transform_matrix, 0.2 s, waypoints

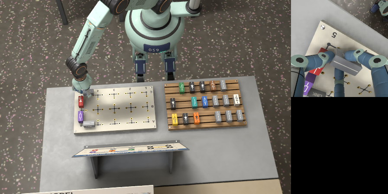R 324 -386 850, -1 1 -100, 0 100 1, 23, tips 0 -19 145, 17 9 145, -18 10 145. Base. Camera 1230 -128 2478, -46 2 -89, 7 100 -1
matrix: -1.000 -0.004 -0.005 0.324 -0.004 1.000 0.008 -0.386 0.005 0.008 -1.000 0.850; gripper: 0.023; thumb: 0.000 -0.019 0.145; index: 0.017 0.009 0.145; middle: -0.018 0.010 0.145
base: 0.000 0.000 0.000

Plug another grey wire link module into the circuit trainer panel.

matrix: -1.000 -0.003 -0.005 0.324 -0.003 1.000 0.008 -0.385 0.005 0.008 -1.000 0.842; gripper: 0.008; thumb: 0.000 -0.007 0.140; index: 0.001 0.001 0.137; middle: -0.002 0.001 0.137
